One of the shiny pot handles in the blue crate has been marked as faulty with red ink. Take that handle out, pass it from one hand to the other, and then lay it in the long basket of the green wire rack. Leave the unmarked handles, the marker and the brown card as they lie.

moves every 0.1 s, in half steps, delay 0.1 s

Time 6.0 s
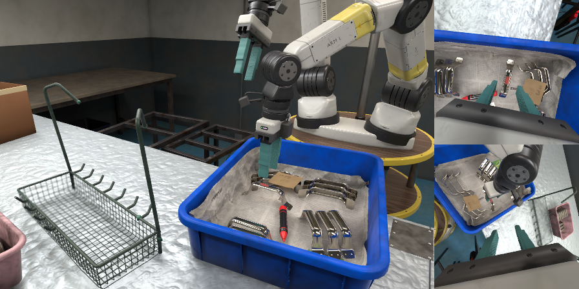C522 R516539466476589461440455434044e582460563 L532596433495600503554500584050e612493459

L521528491517502527500
L520528490517500527500
L516532492514500522500
L511538495510500515460
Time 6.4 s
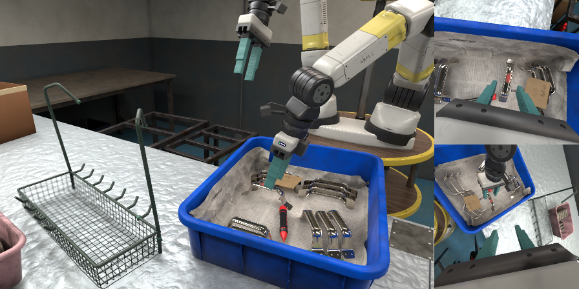C522 R516539465476589461440455434044e582460563 L536603430476596515554500584050e623494449

L508534497505500508460
R502498503 L506528498502500503460
L504514502
L504504502500500500466
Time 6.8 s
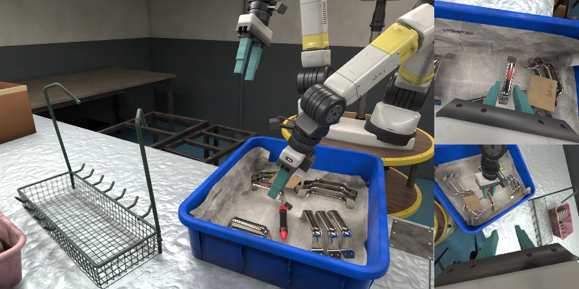C522 R516539466476589461440455434044e582460563 L537610430471594519554500584023e627499443

hold
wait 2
L501480502
L501458502
L501426502
